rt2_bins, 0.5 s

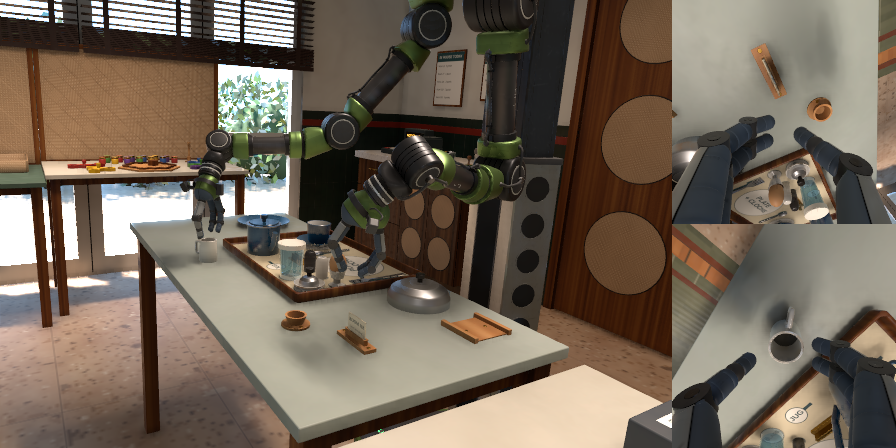R 685 -164 90, 0 -1 -100, -43 -90 1, 61, tips 0 -39 145, 12 38 147, -12 38 146. L 386 334 142, 13 -15 -98, 98 -14 15, 21, tips 0 19 146, 12 -18 147, -12 -19 147. Base. Camera 611 1277 448, -19 -96 -23, -98 18 5

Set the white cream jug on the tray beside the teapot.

0 128 128 128 128 128 128 132 128 128 128 128 128 128 128 128 128 126 155 98 115 149 192 213 128 128 128 128 128 128 128 128 128 128 128 128
